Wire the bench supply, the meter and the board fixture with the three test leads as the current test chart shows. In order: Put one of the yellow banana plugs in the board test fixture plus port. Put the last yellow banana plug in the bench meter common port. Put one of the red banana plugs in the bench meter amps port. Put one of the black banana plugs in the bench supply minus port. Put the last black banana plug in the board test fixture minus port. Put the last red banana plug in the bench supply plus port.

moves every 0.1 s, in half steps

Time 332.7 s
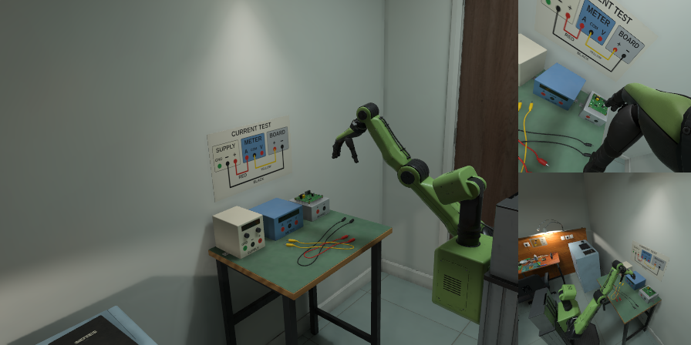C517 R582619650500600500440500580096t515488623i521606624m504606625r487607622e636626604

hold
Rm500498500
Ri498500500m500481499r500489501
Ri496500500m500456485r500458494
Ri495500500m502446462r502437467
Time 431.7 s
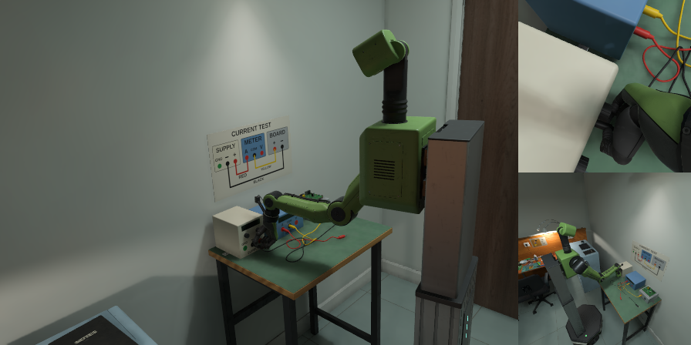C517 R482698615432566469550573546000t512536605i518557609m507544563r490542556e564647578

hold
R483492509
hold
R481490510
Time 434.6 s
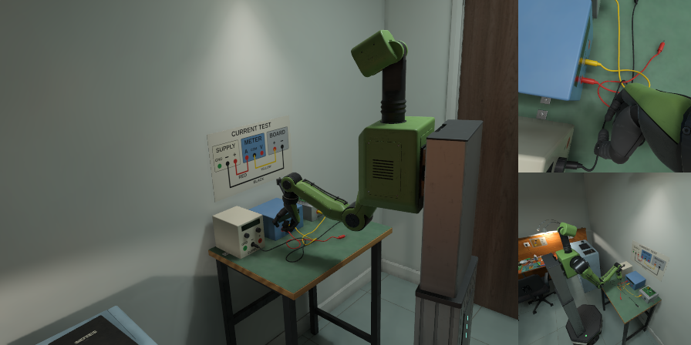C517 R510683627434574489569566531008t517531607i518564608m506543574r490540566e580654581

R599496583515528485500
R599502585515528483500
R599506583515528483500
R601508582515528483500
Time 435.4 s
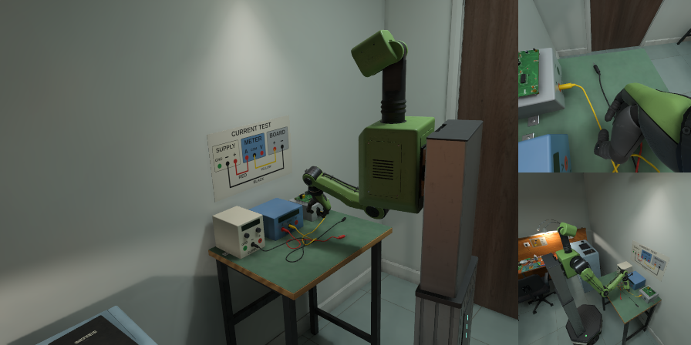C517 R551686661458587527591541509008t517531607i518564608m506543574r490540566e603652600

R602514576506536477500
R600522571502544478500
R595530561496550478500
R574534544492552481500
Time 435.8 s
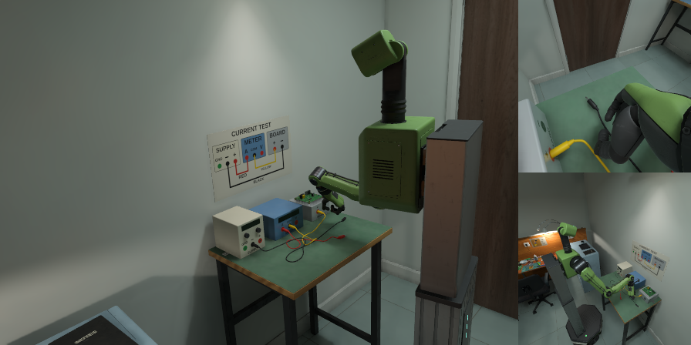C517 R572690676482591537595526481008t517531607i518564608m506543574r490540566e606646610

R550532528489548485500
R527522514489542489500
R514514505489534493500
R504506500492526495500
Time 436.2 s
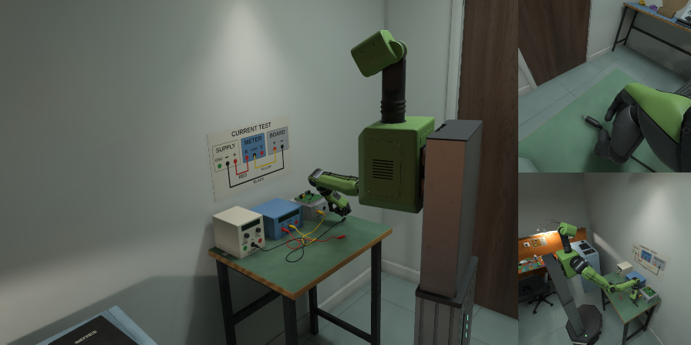C517 R580696680500595532586516452008t517531607i518564608m506543574r490540566e598639616

R500500500494518496500
R498498500496510498500
hold
hold
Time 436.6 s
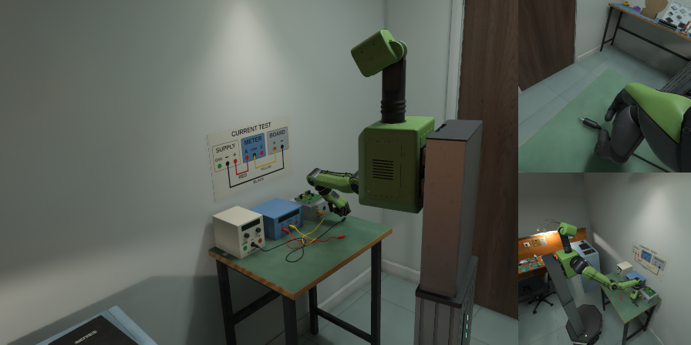C517 R580696680504596529582513444008t517531607i518564608m506543574r490540566e593635619

hold
R512512503
R523526508
R525536510502500500500
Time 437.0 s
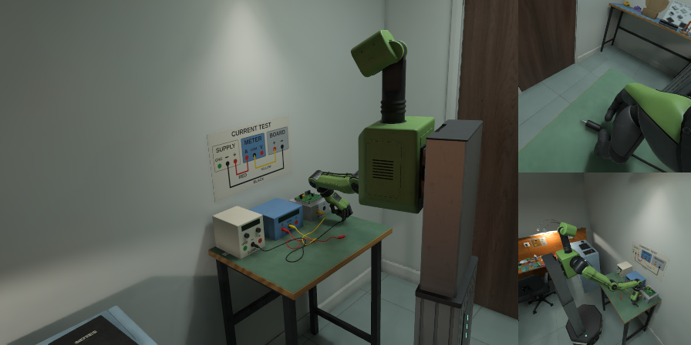C517 R583699681505596529582513444008t517531607i518564608m506543574r490540566e594635619

R519538511502498502500
R512534505
R504526504500500502500
R498514500
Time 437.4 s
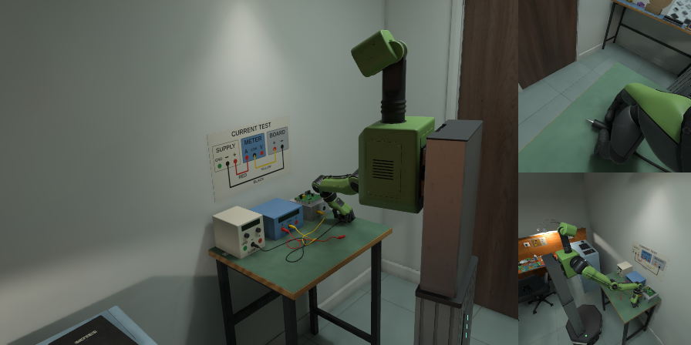C517 R585706682503596529582515444008t517531607i518564608m506543574r490540566e593634620

R498504500
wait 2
Rt500505500i501495500
hold
Ri500495500
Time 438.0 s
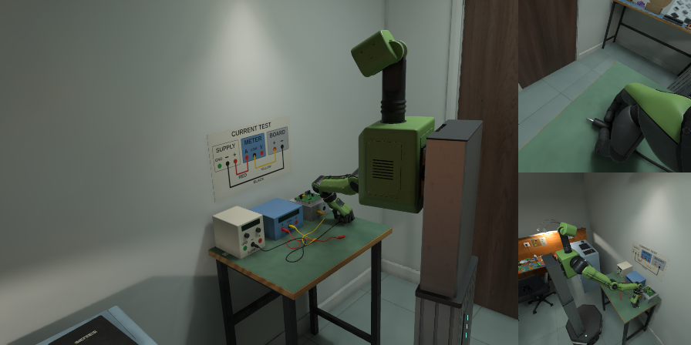C517 R585706682503595530582515444003t517534607i518560608m506543574r490540566e593634620

Rt500501500i500495500
Rt500498499i500498499
Rt501502497i501495497m500500498r500500498
Rt501507495i502493495m500500497r500500497
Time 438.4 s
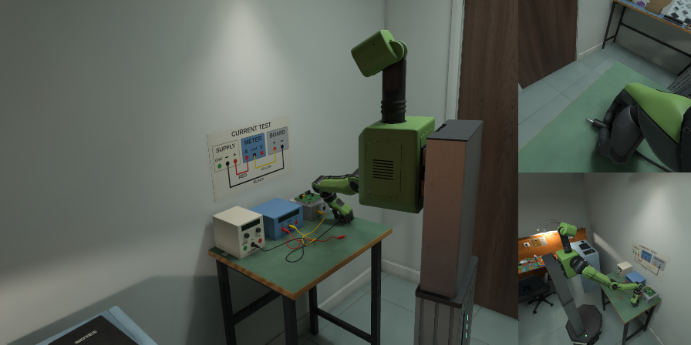C517 R585706682503595530582515444002t518533606i518557607m506543573r490540566e593634620

Rt501509496i502493496m500500497r500500497
Rt501510496i502491496m500500497r500500497
Rm500500497r500500497
R500492500i500490495m500500497r500500497
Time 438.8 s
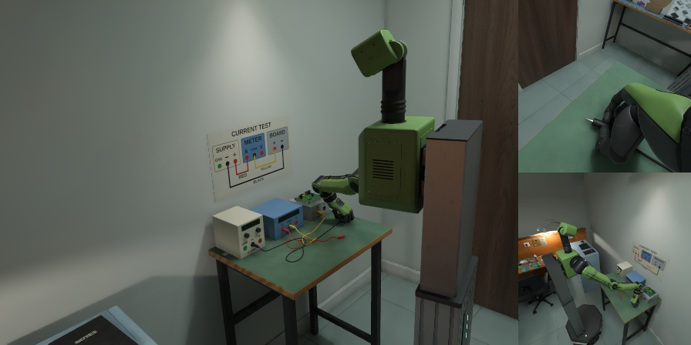C517 R585706682503595530582515444000t518535606i520557608m506543569r490541562e593634620

R500476498500500498500i500490494m500500497r500500497
R500470498500492498500
R500474498498478498500m500500497r500501497
R502480502496462502500
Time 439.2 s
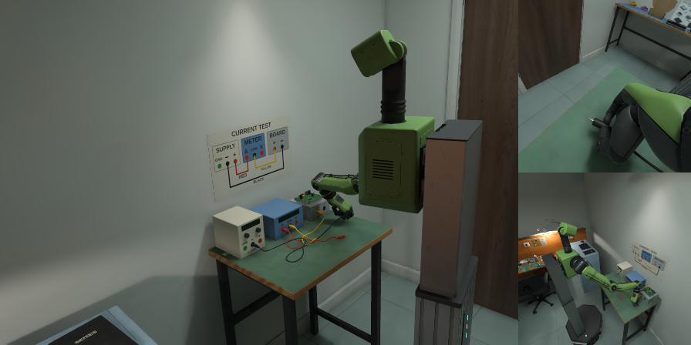C517 R585701682502596529585513450000t518535606i518557608m506543566r490541558e597637618

R499480508496448502500
R495480514496440504500m500501498r500501499
R491480519498438504500
R490482521500436502500
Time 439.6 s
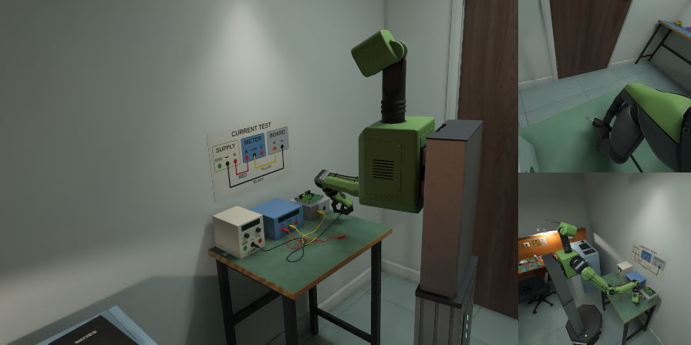C517 R584697684489596525598515487001t518535606i518557608m506544563r490542556e606641615

R488486521502436500500
R488492521504436500500
R485498519506438498500
R485506517506440496500
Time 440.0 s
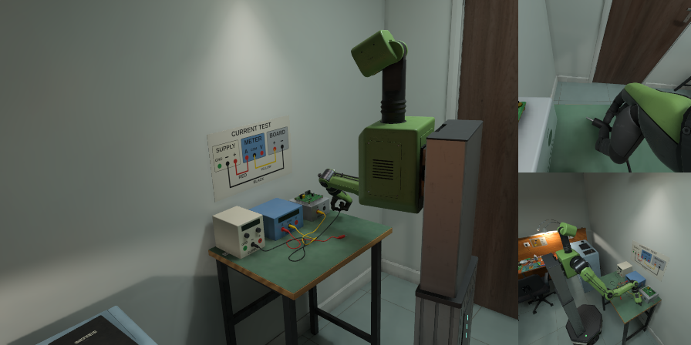C517 R581695688479596520594514532001t518535606i518557608m506544563r490542556e614643613

R485514513504446496500
R487516509504454496500
R488516505504462496500
R492512503504470496500
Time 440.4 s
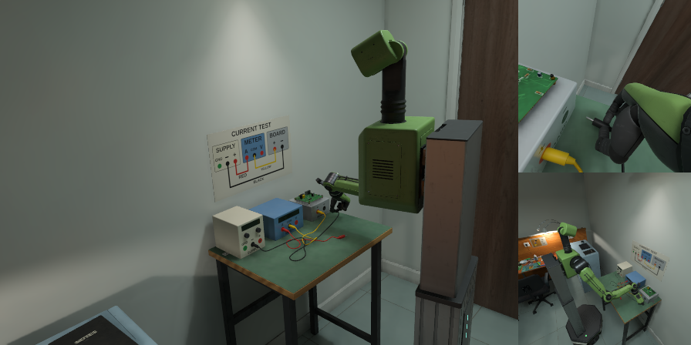C517 R578698690477596514578509562001t518535606i518557608m506544563r490542556e619644611

R496506502502478496500
R498500502502486496500
hold
hold
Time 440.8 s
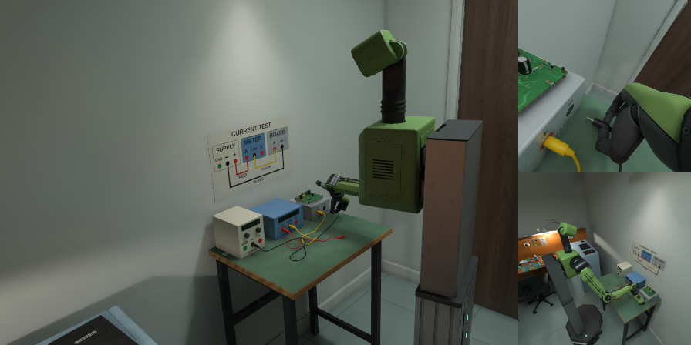C517 R578699690478597513571507571001t518535606i518557608m506544563r490542556e620644611

hold
hold
R498500500500500500500
R488496507498500500500
R477492516496498500500
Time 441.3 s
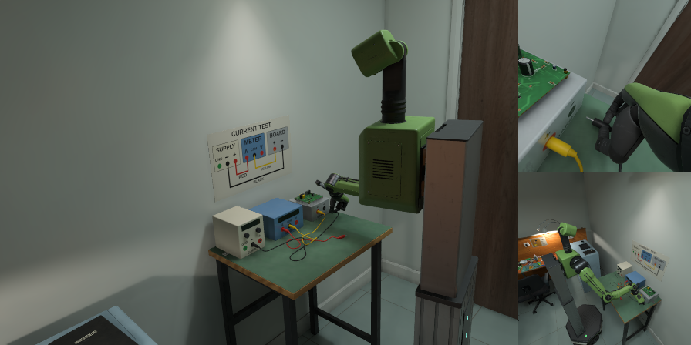C517 R576698691477597512570508571001t518535606i518557608m506544563r490542556e619644611

R475492518494498500500
R481498515
R489500513498500502500
R493498509
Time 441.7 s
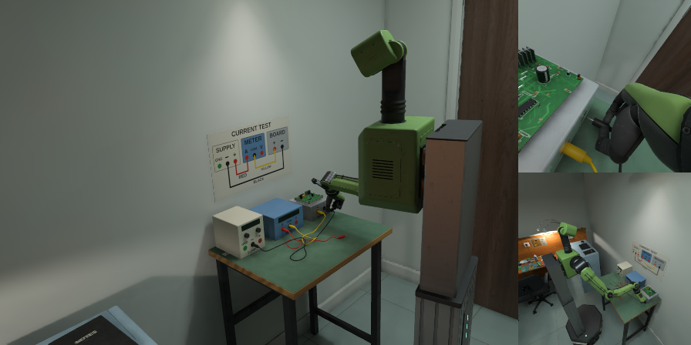C517 R573698695477597509570510571001t518535606i518557608m506544563r490542556e613643613

R492498507
R492498507
R492500507498500500500
R494500506
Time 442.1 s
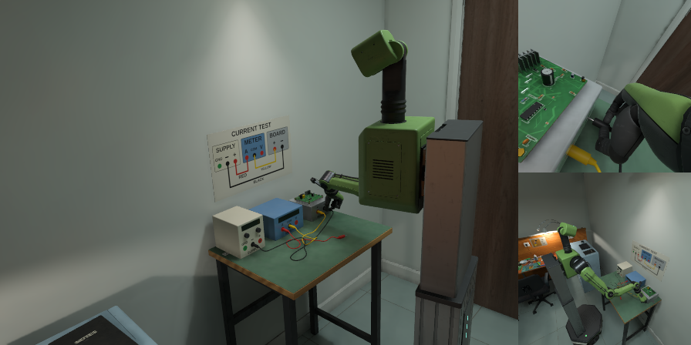C517 R572698695476597508570511571001t518535606i518557608m506544563r490542556e611642614

hold
hold
hold
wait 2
Rt500509496i502490494m500501500r500501500
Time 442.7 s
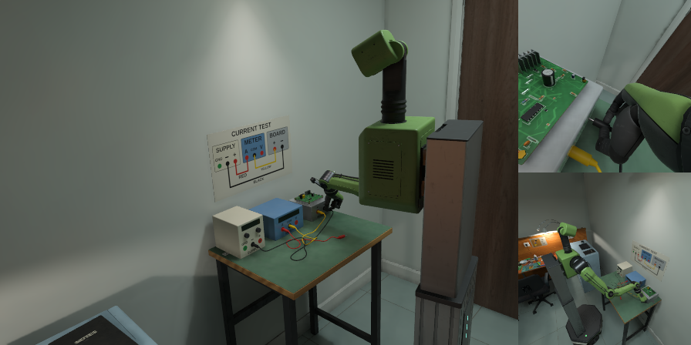C517 R571698696476597508570511571001t518535606i518557608m506544563r490542556e611642615

hold
R496498504t501514493i503486491
R492498507500500502500t502520488i504481486
R489498509t503521487i505480485
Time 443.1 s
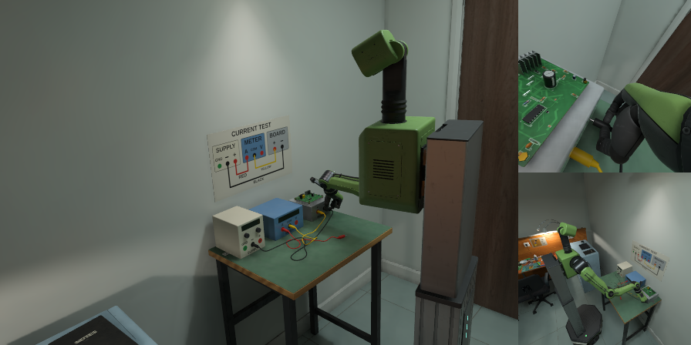C517 R571698696476597508570512571001t517535606i519557608m506545563r490543556e610642615

R489498511t503521487i505479485
R489498511498500502500
R487496511i505479484
R485496513
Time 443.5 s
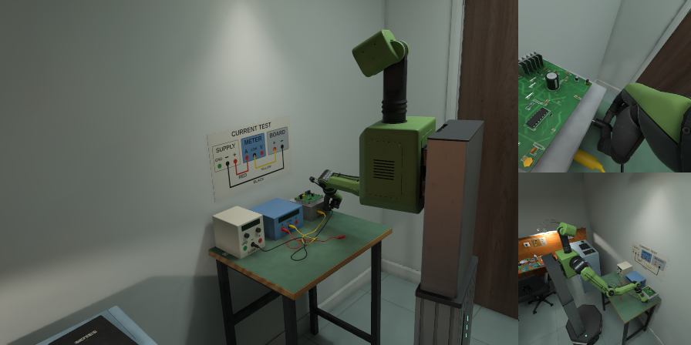C517 R570698697475597507570513570000t515536606i518556608m506545563r490543556e608641616

R481496514500498502500
R479496516500498504500
R479494516
R485496513
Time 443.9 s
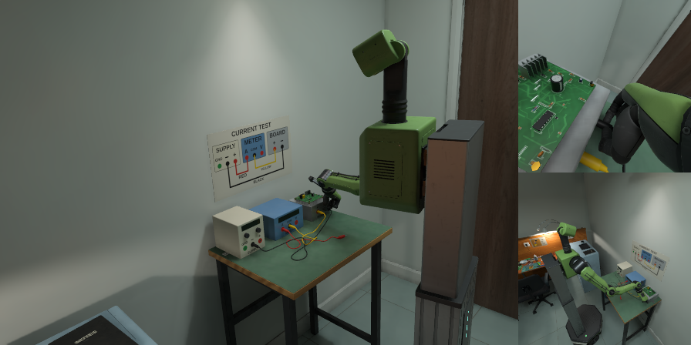C517 R569698698474596507570514570000t514536606i518557608m506545563r490543556e606640617

R485494511500498502500
hold
hold
R494498504502498500500t504513493i503486492
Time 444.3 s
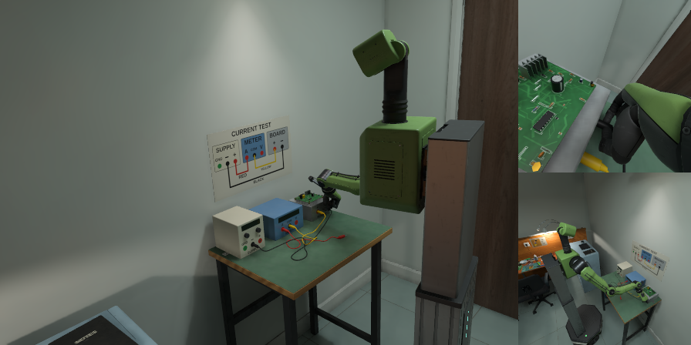C517 R569698698474596506570514570000t514536606i518557608m506545563r490543556e606640617

R502500498504498500500t501502499i501497499
R502500496t500499500i500501500
R502500498t500498500i500502500
Rt499496501i499503499
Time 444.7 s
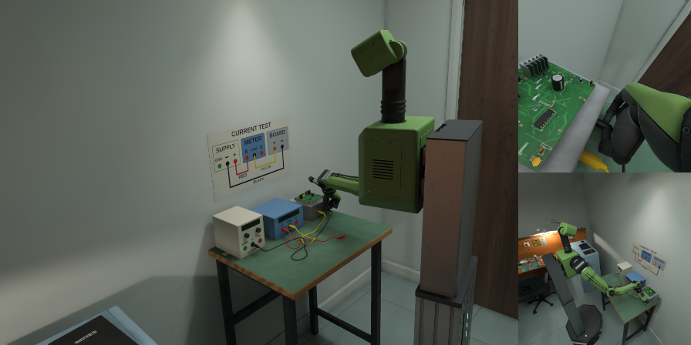C517 R569698698475596508570512571003t514534606i518559609m506545563r490543556e608641616

Rt500495500i499505499m500499502r500499501
Rt502495500i499505499m500499505r500499505
R502498498500500498500t503499500i500503500m500500506r500497506
R509488491m500500506r500498507
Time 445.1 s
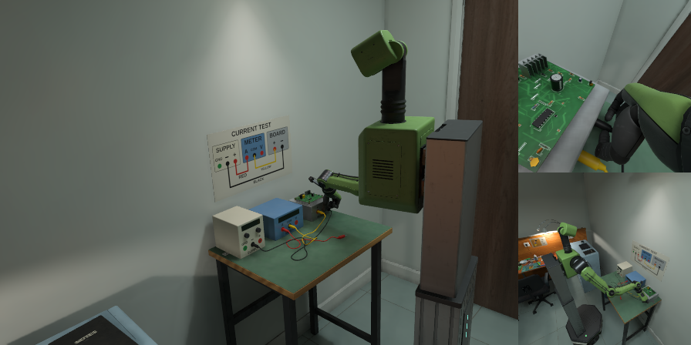C517 R569698698475597508570512571010t516529606i518564608m506545568r490541562e608641616

R517480485502500494500t502502500i500499500m500500505r500499505
R517476485495492486500t501501500m500499505
R513478489486480477500m500500502
R507478489478466470500m500500502r500500501
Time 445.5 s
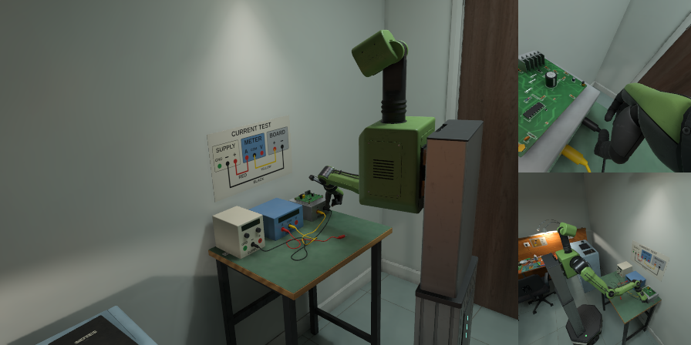C517 R573693695486599500564509576008t517531606i518563608m506544573r490540565e611641616

R507480485469460466500m500500501
R507480481465456467500
R508482477463454469500
R506484473462452471500
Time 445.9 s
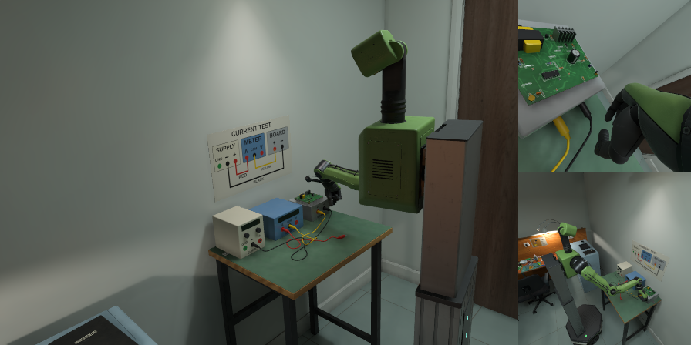C517 R576689690513596476540517590008t517531606i518563608m506544574r490540566e606637619

R504484472462452473500
R502486472460452477500
R502488470458452479500
R500488470458452481500
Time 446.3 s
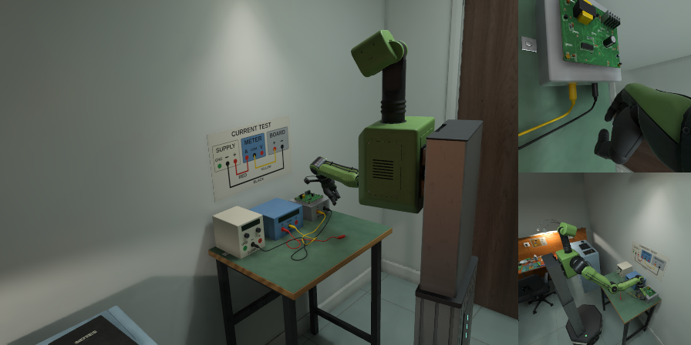C517 R577686683539583459513539591008t517531606i518563608m506544574r490540566e600635621

R498490470459452485500
R496492470457450487500
R494492470455450489500
R492492471455452491500
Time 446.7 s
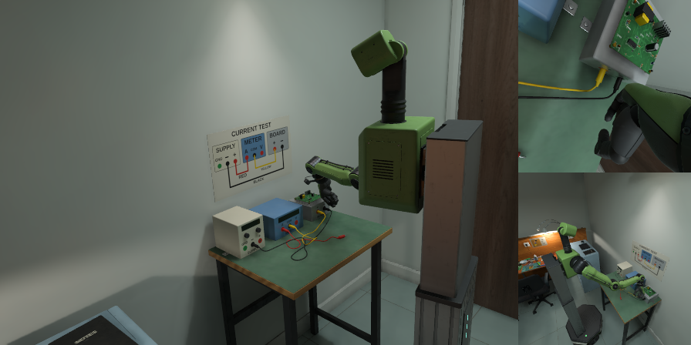C517 R577684677561564454488565575008t517531606i518563608m506544574r490540566e594632622

R490494471455452493500
R490496471456452495500
R490496471454452498500
R488496471454450500500
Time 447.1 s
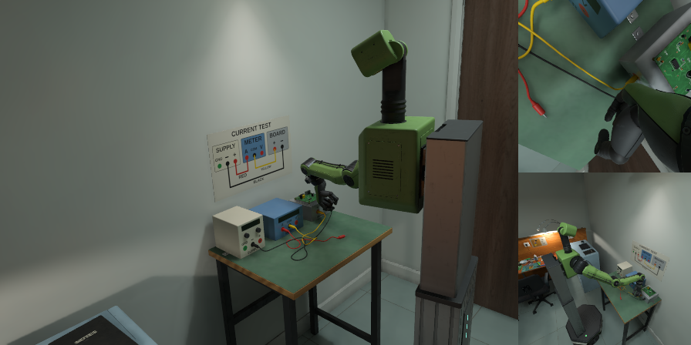C517 R576682671578548460469585542008t517531606i518563608m506544574r490540566e587629623

R486494473454450502500
R484496471454452504500
R482496473454454506500
R480496471454452508500
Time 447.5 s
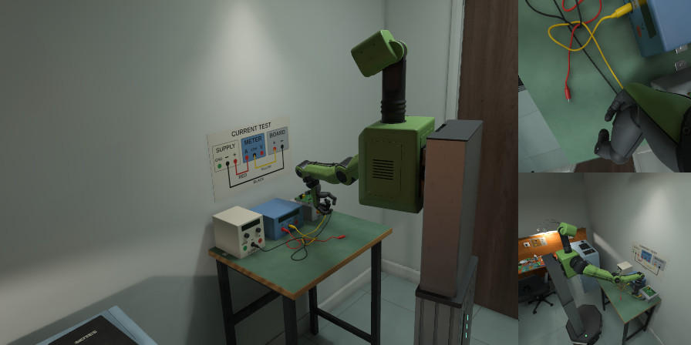C517 R573681666588540474458591500008t517531606i518563608m506544574r490540566e580625623

R478496472455452510500
R476496472455454512500
R474496472455454514500
R474496472457452515500
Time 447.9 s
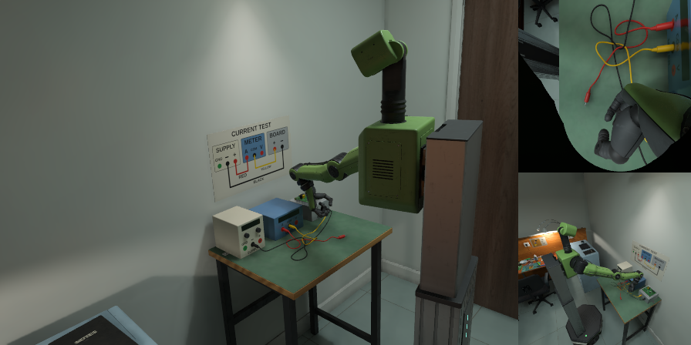C517 R568680661590543492458580458008t517531606i518563608m506544574r490540566e573620623

R472496470457452515500
R470494470457454517500
R470494472457454517500
R472494474461458517500
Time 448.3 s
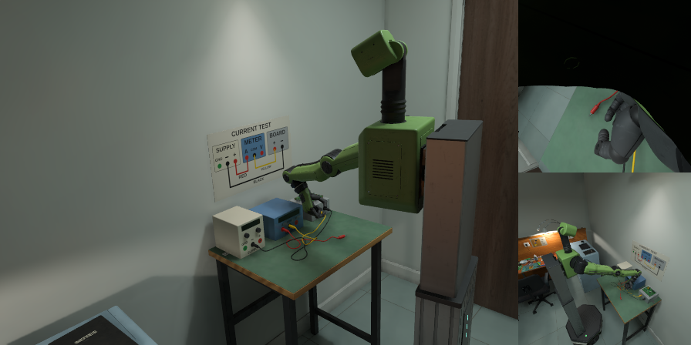C517 R561680656584553507470557424008t517531606i518563608m506544574r490540566e566615621

R474496474463462517500
R478494480469468516500
R483496481475472514500
R487496487481480510500
